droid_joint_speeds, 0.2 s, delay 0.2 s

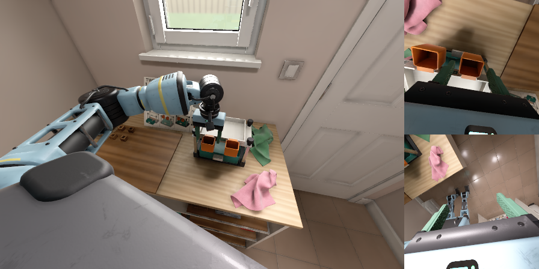R joints 149 58 -88 112 -55 113 -118, 351 -288 458, 1 1 -100, 0 -100 -1, 110. L joints 102 38 -80 97 -95 96 71, 507 193 186, -2 0 -100, -22 98 0, 74. Torso joints 461. Base. Head 27 44. Camera 153 38 581, 64 33 -70, 46 -89 0

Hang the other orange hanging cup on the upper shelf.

[0.00, 0.00, 0.00, 0.00, 0.00, 0.00, 0.00, 0.00, 0.24, -0.05, 0.14, -0.08, 0.20, 0.27, 0.01, 0.33, 0.000, 0.000, 0.000, 0.00, 0.00, 0.00]
